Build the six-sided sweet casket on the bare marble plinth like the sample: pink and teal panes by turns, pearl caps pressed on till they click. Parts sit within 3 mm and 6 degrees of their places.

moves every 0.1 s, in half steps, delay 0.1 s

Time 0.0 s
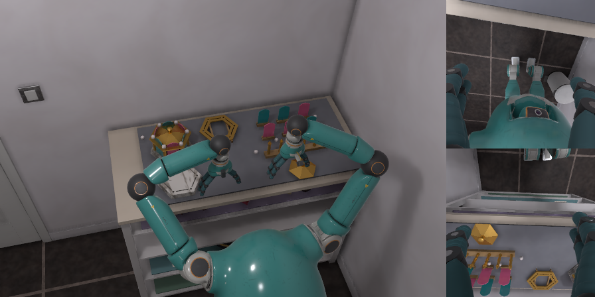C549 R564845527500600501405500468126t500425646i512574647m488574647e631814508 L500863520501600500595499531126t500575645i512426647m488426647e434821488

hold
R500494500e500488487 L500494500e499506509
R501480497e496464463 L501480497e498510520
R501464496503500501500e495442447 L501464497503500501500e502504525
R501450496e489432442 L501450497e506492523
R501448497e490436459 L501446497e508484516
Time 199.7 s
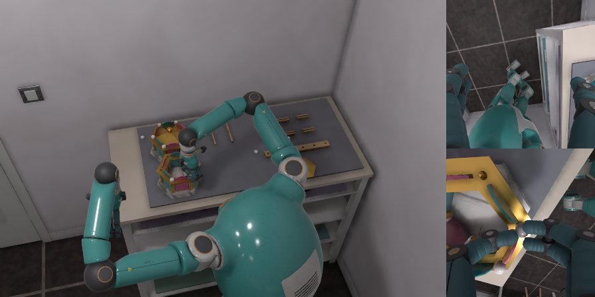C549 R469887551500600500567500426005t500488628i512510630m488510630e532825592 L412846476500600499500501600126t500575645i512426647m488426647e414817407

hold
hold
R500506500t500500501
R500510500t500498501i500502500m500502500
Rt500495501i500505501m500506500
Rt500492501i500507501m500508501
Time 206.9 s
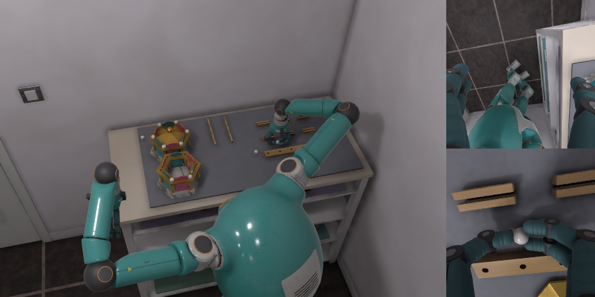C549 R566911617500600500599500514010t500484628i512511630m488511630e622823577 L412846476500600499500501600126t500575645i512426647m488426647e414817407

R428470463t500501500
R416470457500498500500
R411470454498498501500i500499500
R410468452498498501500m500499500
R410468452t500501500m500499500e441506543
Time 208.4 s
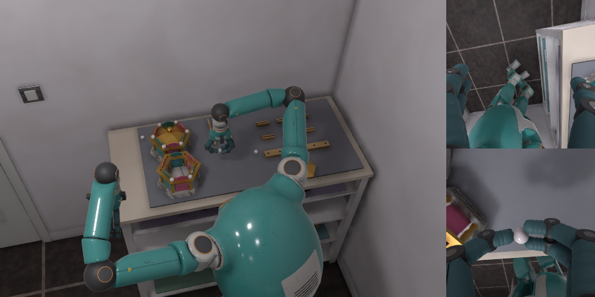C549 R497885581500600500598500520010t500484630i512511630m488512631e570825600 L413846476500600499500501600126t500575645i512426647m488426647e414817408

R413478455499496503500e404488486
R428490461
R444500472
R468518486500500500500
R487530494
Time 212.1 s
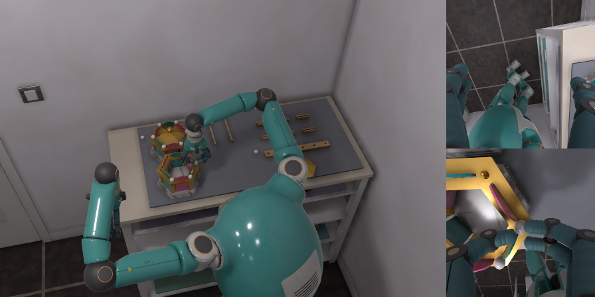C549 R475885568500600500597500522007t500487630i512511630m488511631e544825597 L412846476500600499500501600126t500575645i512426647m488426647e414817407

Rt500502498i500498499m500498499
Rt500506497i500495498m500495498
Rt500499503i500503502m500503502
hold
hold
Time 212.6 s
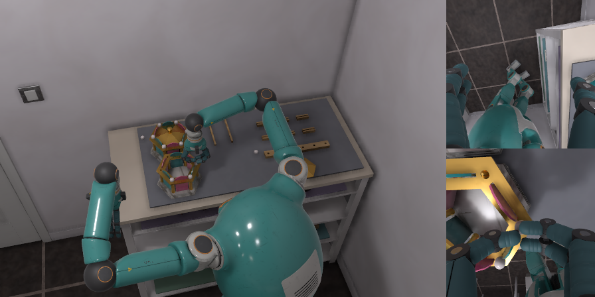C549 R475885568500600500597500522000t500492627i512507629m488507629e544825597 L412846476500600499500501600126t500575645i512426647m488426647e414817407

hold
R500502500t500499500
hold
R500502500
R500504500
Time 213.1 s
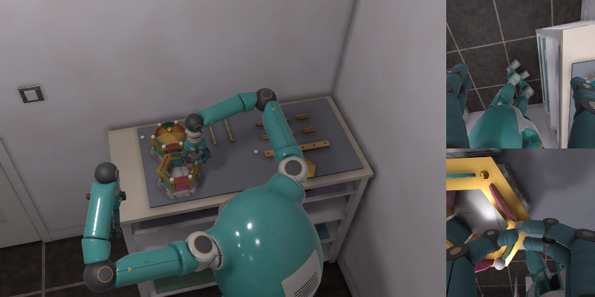C549 R475885568500600500597500522004t500489630i512510631m488510631e544825597 L412846476500600499500501600126t500575645i512426647m488426647e414817407

R500510500
R500516500
R500520500
R502528499
R503534501
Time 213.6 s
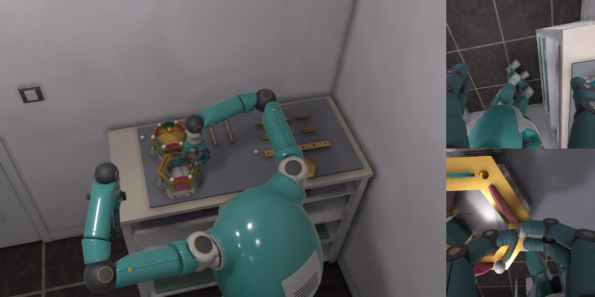C549 R475887568500600501597500522005t500488629i512510629m488510630e544826597 L413846476500600500500500600126t500575645i512426647m488426647e414817407

R503536501i500501501
Rt500503500i500499501m500498501
hold
hold
hold
R503520501e500498500
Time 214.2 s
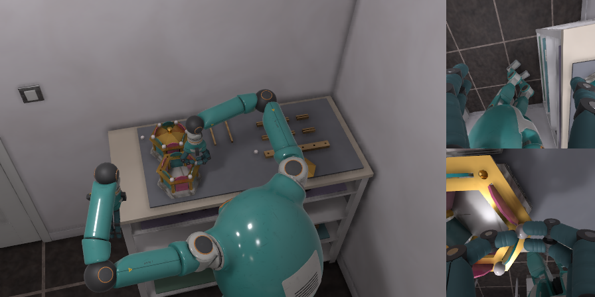C549 R475888568499600501597501522006t500487627i512511627m488511628e544826597 L413847476500600499500501600126t500575645i512426647m488426647e414817407

R503508501e500498500
R503506501499500498500
hold
R502508499m500498500
hold
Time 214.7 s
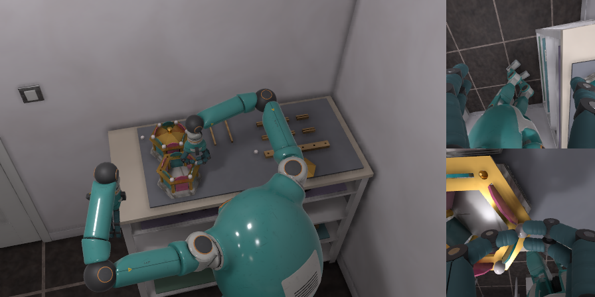C549 R475887568500600501597500523005t500488629i512510629m488510630e544826597 L413846476500600500500500600126t500575645i512426647m488426647e414817408

hold
R501508502
R502504499t500501500i500500501m500499500
R502500499
hold
R500500500
R500500500
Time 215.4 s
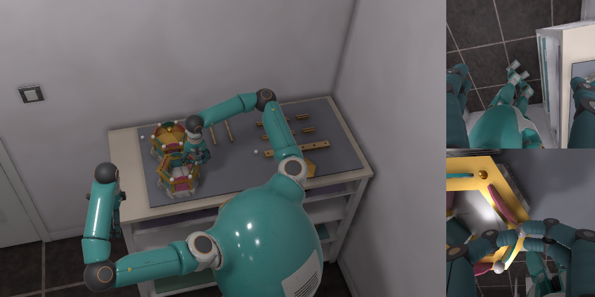C549 R475887568500600500597500523005t500488629i512510630m488510630e544825597 L412846476500600499500501600126t500575645i512426647m488426647e414817408

hold
Rm500501500
R500506500t500498501i500502501m500502501
R500510500t500495501i500505501m500506501
Rt500493501i500507501m500508501
Rt500494500i500508501m500508501
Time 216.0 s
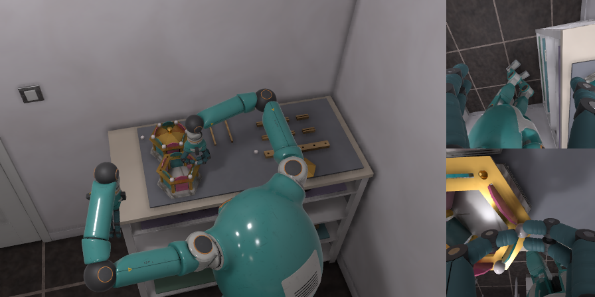C549 R475887568500600501597500522007t500487629i512511630m488511629e544826597 L413846476500600500500500600126t500575645i512426647m488426647e414817407

hold
Ri500502500m500502500
hold
hold
R501478502t500496500i500503500m500503500
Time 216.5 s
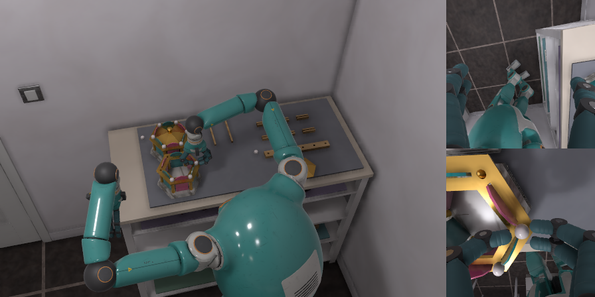C549 R475888568500600500597500523020t500481629i512518631m488518631e544826597 L413846476500600500500500600126t500575645i512426647m488426647e414817408

R503460503500498500500t500495500i500505500m500505500
R513462508500494500500t500495500
R528478514500488500500
R546490524500480500500
R561500532500472500500e570498512
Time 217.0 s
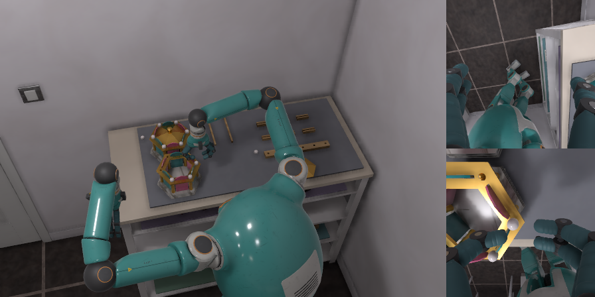C549 R479881571500600500596500529030t500476629i512523631m488523631e548823598 L412846476500600500500500600126t500575645i512426647m488426647e414817407

R570510538500466500500e580502511
R575520540500464500500
R577530540500464500500
R577538540500464500500
R577538541500464500500
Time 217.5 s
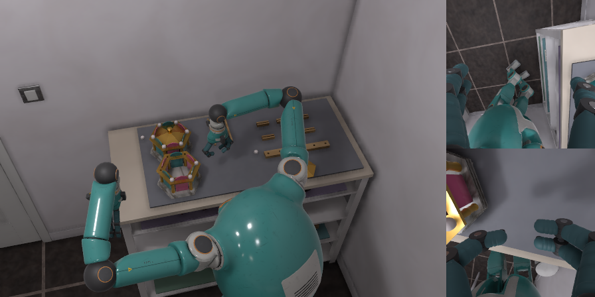C549 R499886581499600500581500558031t500475629i512523631m488523631e569825600 L412846476500600500500500600126t500575645i512426647m488426647e414817407

R577536541500466500500
R577536540500466500500
R577538540500464500500
R575538542500464500500
R575538542502464499500
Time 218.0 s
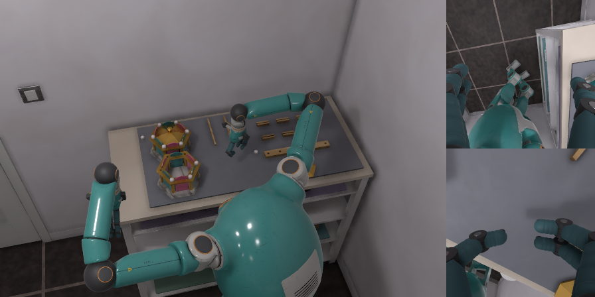C549 R520896593499600500558501582031t500475629i512523631m488523631e593829597 L412846476500600500500500600126t500575645i512426647m488426647e414817407

R577538540502464499500
R572536539500466500500
R560530533500472500500
R546524524502480499500
R525514513502488499500
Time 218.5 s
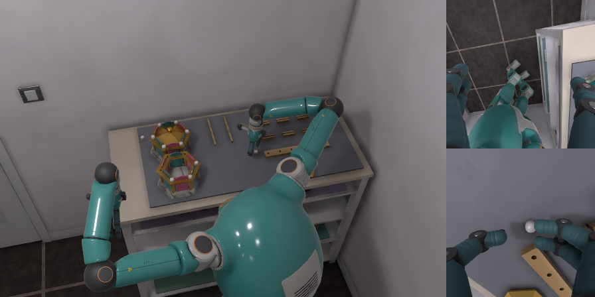C549 R539906603499600500531500595031t500475629i512523631m488523631e609828589 L413846476500600500500500600126t500575645i512426647m488426647e414817407

hold
hold
hold
hold
R499516503t500506500i500496500m500496500
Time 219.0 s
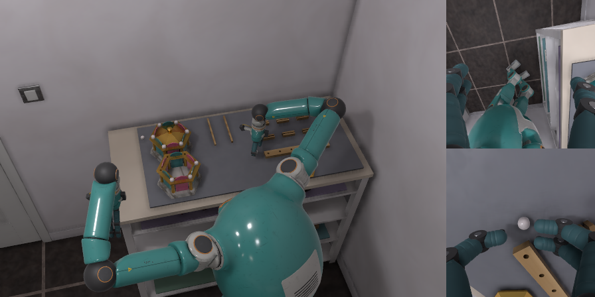C549 R541907604500600501528499596031t500475629i512523631m488523631e611827587 L412846476500600499500501600126t500575645i512426647m488426647e414817407

R499530504497502499500t500507500i500495500m500495500
R501536504i500495500m500495500
R501532502i500495500m500495500
R500524500i500495500m500495500
R500514500t500502500i500495500m500496500
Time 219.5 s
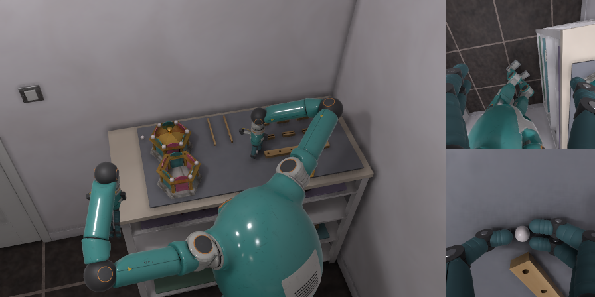C549 R541914605500600499529501596018t500482629i512517631m488517631e609830589 L412846476500600499500501600126t500575645i512426647m488426647e414817407

Rt500503500i500497500m500497500
Rt500499500i500499500m500499500
Rt500501499i500498499m500497499
Rt500502499i500497499
hold
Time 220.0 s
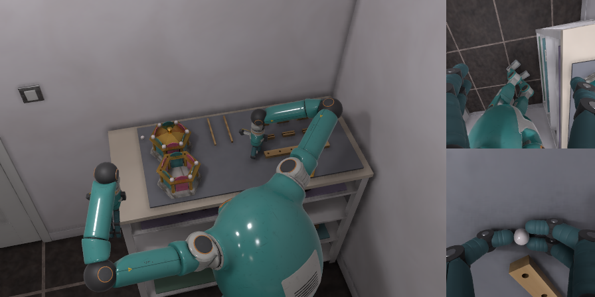C549 R541915605500600500529500596013t500484629i512513630m488513630e609830589 L412846476500600499500501600126t500575645i512426647m488426647e414817407

Rm500498500
Rt500502499m500497500
hold
R500498500
R497482497i500499500
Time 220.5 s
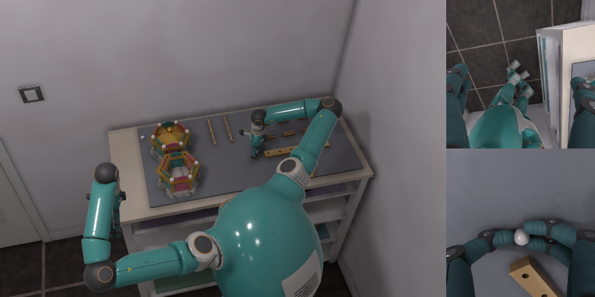C549 R541915605500600500529500596010t500485628i512511629m488512630e609830590 L412846476500600499500501600126t500575645i512426647m488426647e414817407

R490464495t500502500
R468460492500502500500t500501500
R442462486500506500500e457498523
R419462479500508500500i500500501
R408458476500508500500
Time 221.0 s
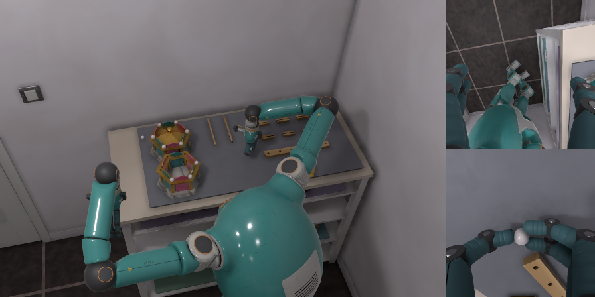C549 R532906602500600500532500595010t500485629i512511630m488512630e605829591 L413846476500600499500501600126t500575645i512426647m488426647e414817407

R404460473499508498500m500499500
R404458473500510500500t500501500
R404458473498510501500t500500501
R405458475498508501500e408490516
R402458474500508500500
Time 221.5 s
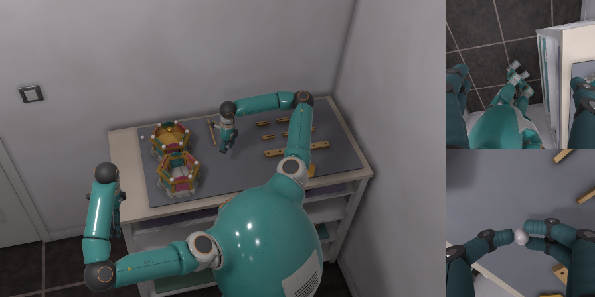C549 R505894595500600499540501592011t500484630i512512631m488513631e582830600 L413846476500600499500501600126t500575645i512426647m488426647e414817408

R404458473502508499500t500501499
R404458473501508502500
R403460476501510502500
R402466474500510500500i500501500
R404474473500508500500
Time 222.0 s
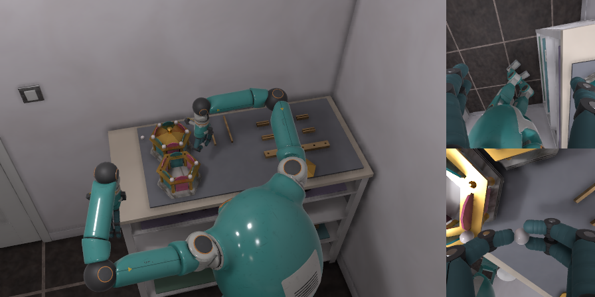C549 R479883587500600500547500588011t500484630i512512631m488512631e555827600 L413846476500600499500501600126t500575645i512426647m488426647e414817407

R419488479501508502500
R437504483501506502500e440500480
R463520491e462504488
R486530496
R497524499
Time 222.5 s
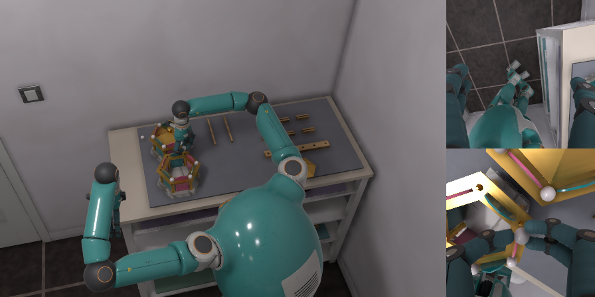C549 R462883582500600500552500586011t500484629i512512631m488512631e536827595 L412846476500600499500501600126t500575645i512426647m488426647e414817408

hold
R500500500500500500500
hold
hold
R503506501
R503514501501502497500
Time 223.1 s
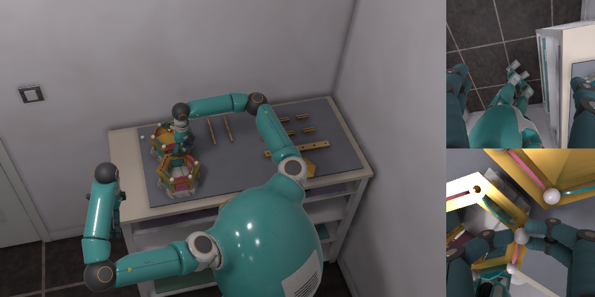C549 R462885582500600499552501586011t500484629i512512631m488512631e536829595 L412846476500600499500501600126t500575645i512426647m488426647e414817407

R502516499
R499512498500500500500
R500510500
R502510499
hold
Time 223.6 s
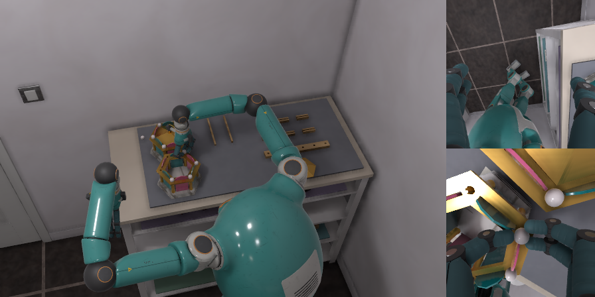C549 R462889582501600500552500585011t500484629i512512631m488512631e535830595 L412846476500600499500501600126t500575645i512426647m488426647e414817407

R500502500i500499500
hold
hold
hold
R500502500m500499500
Rt500499500i500501500m500501500
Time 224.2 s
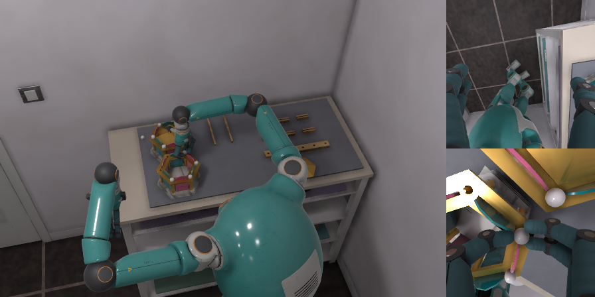C549 R462889582501600500552500585011t500484629i512512631m488512631e536830595 L412846476500600499500501600126t500575645i512426647m488426647e414817407

R500500500t500498500i500503500m500502500
R500490500t500496500i500504500m500504500
R500482500t500496500i500504500m500504500
R502478499t500498500i500504500m500504500
R504482499
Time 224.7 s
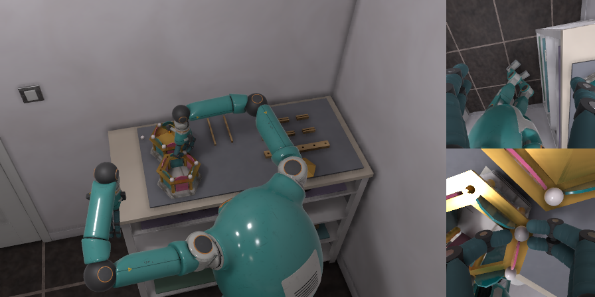C549 R462888582501600500552500585018t500481630i512515631m488516631e536830595 L412846476500600499500501600126t500575645i512426647m488426647e414817407

R502490499
R500496500
hold
hold
Rt500505500i500496500m500495500
Rt500506500i500495500
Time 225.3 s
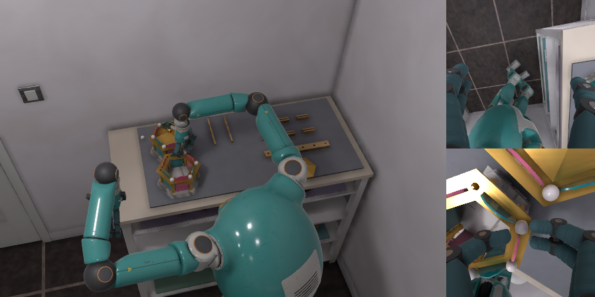C549 R463885582501600500552500585021t500480629i512518631m488518631e536829595 L412846476500600499500501600126t500575645i512426647m488426647e414817407

Ri500495500m500495500
Rt500504500i500495500m500495500
Rt500503500
Rt500501499i500498499m500498499
Rt500507495i500493496m500493496
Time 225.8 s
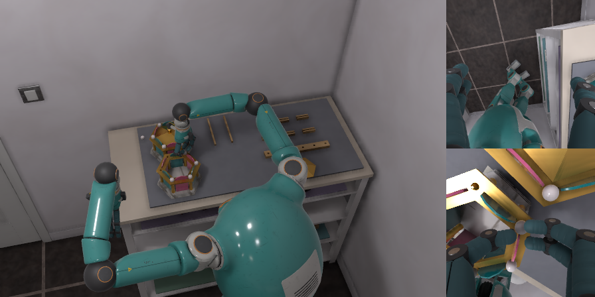C549 R463885582501600500552500585006t500487630i512511631m488511631e536828595 L412846476500600499500501600126t500575645i512426647m488426647e414817407

Rt500501499i500498499m500497499
Rt500505498i500495498m500495498
Rt500498503i500503502m500503502
R500502500
Rt500497502
hold
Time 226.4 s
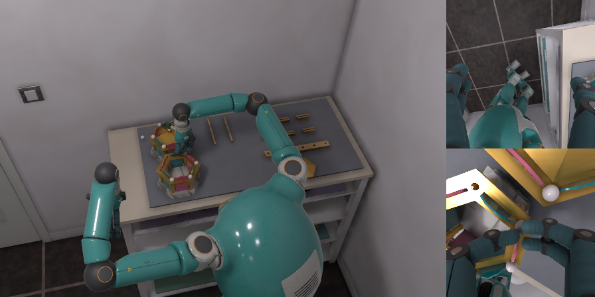C549 R463885582501600500552500585002t500490629i512509630m488509630e536829595 L412846476500600499500501600126t500575645i512426647m488426647e414817407

hold
R500502500
hold
R500502500
R500506500
R502512499
R502518499
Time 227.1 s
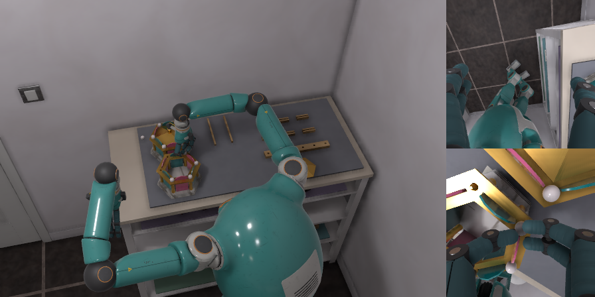C549 R463886582501600500552500585004t500489629i512510630m488510631e536829595 L412846476500600499500501600126t500575645i512426647m488426647e414817407

R500524500
R502532499500500500500
R503538501i500500502
R503534501t500503499i500502503m500500502
Rt500505498i500501503m500499502
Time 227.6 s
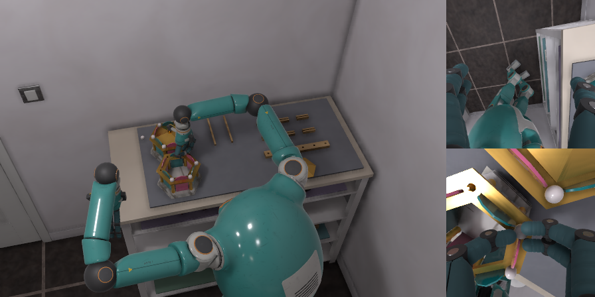C549 R462888582499600500552500585005t500486630i512509627m488509627e536830596 L413846476500600500500500600126t500575645i512426647m488426647e414817407

hold
hold
R503518501m500499503
R503506501t500503499i500502504m500500503
R501504502t500501500i500503504m500502504
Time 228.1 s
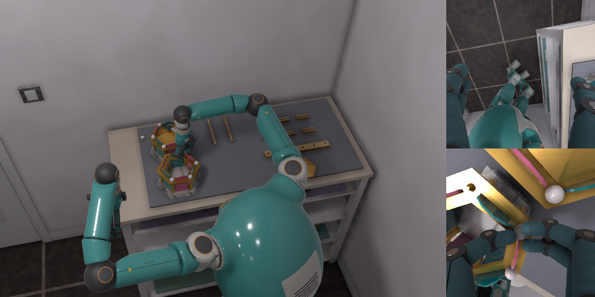C549 R463888582500600500552500585005t500487629i512509626m488509627e536830596 L413847476500600499500501600126t500575645i512426647m488426647e414817408

Rt500499500i500504504m500504503
Rm500504503
R500506500i500505504m500505503
R500506500i500506505m500505504
Ri500506505m500505504
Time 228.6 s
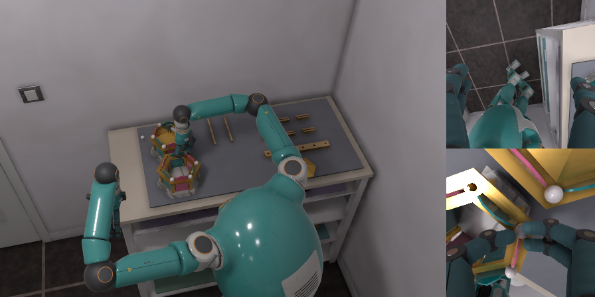C549 R462887582500600500552500585008t500486630i512510628m488511628e536830596 L413846476500600500500500600126t500575645i512426647m488426647e414817407

R503502501i500506505m500505504
R503500501i500506505
R501502502m500504503
Ri500501500m500500499
Ri500497498m500498499
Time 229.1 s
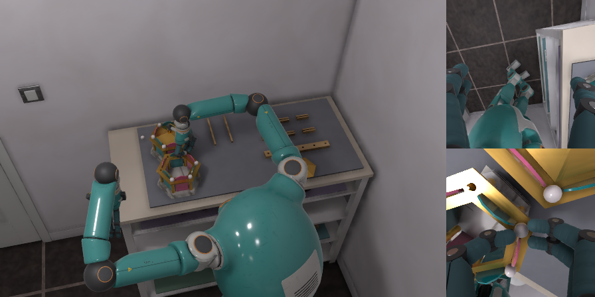C549 R463887582500600500552500585013t500486629i512516633m488516633e536830596 L412846476500600499500501600126t500575645i512426647m488426647e414817407

Rm500497498
R500500500i500498498m500498499
R500502500t500495500i500504499m500504499
R500506500
R500508500
hold
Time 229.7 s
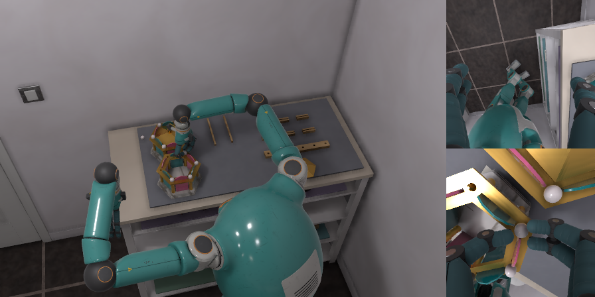C549 R463887582500600500552500585017t500482630i512516631m488516630e536830596 L412846476500600500500500600126t500575645i512426647m488426647e414817407

hold
hold
hold
R500484500
R500466500
R500454500
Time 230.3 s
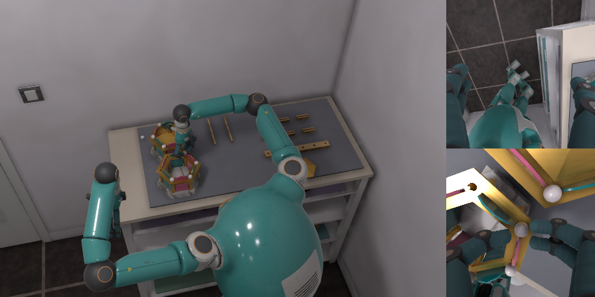C549 R463886582500600500552500585020t500481629i512518631m488518630e536830596 L412846476500600499500501600126t500575645i512426647m488426647e414817407

R500456500
R498474501
R500492500
R500500500
hold
hold
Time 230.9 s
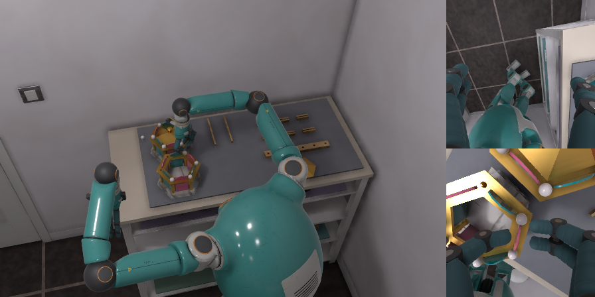C549 R463878582500600500552500585020t500481629i512518631m488518630e536826595 L412846476500600499500501600126t500575645i512426647m488426647e414817407

B503504505
B508511513
B513518522
B517524530
B521529536
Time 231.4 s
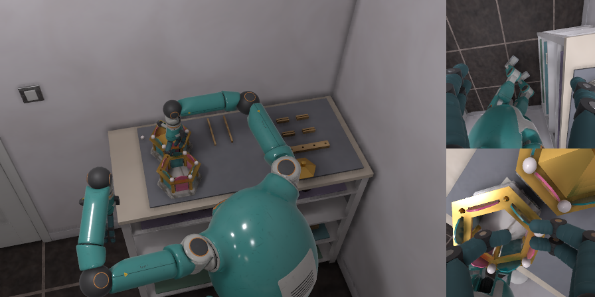C549 R451878577500600500548500588020t500481629i512518631m488518630e527826594 L406846469499600499496501600126t500575645i512426647m488426647e411817402

B523532539
B523534540
B522533540
B521530537
B518526532
